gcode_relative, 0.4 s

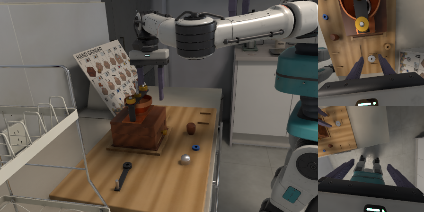R 305 7 347, 0 0 -100, 0 -100 0, 128. L 488 338 109, -1 0 -100, 92 39 -1, 56. Base. Camera -36 998 415, 56 -74 -38, -81 -58 -5

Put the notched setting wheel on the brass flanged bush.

T2 G91 G1 X9.6 Y-25.0 Z-39.8
